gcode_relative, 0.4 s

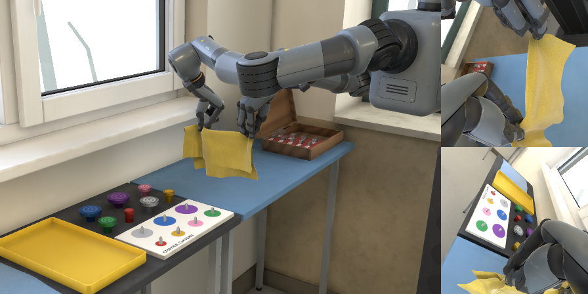R 397 269 182, 14 2 -99, 15 99 4, 0, tips 15 39 124, 23 46 124, 6 48 125, -14 43 56. L 551 290 171, 26 1 -97, 46 87 14, 0, tips 14 -36 124, 23 -47 124, 6 -46 124, -14 -43 56. Base. Camera -543 1459 618, 63 -71 -30, -74 -67 3

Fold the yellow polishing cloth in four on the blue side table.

T1 G91 G1 X16.5 Y6.3 Z11.2
T2 G91 G1 X14.9 Y6.0 Z-1.0 A7.4 B-9.0 C-5.2 S0.0
